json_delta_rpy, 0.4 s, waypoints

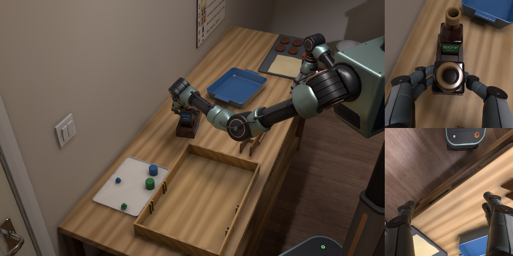R 536 -195 121, 0 0 -100, 0 100 0, 126, tips 0 -75 146, 12 74 147, -12 74 147. L 668 376 113, 40 -35 -85, -67 -74 -1, 46, tips 0 31 145, 12 -31 146, -12 -31 146. Base. Camera -628 1127 1229, 67 -40 -63, -51 -86 0

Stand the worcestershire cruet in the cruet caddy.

{"right": {"position": {"x": -0.3, "y": -0.2, "z": 0.1}, "rotation": {"roll": 0.0, "pitch": -0.1, "yaw": 0.0}}, "left": {"position": {"x": 0.1, "y": -0.9, "z": -19.5}, "rotation": {"roll": 0.0, "pitch": -0.1, "yaw": -0.1}, "grip": 0.24, "thumb": {"thumb_x": 0.0, "thumb_y": -26.0, "thumb_z": -9.0}, "index": {"index_x": 0.0, "index_y": 21.0, "index_z": -6.0}, "middle": {"middle_x": 0.0, "middle_y": 21.0, "middle_z": -6.0}}, "base": {"forward": -0.1, "left": 0.2, "turn_left": 0.0}}
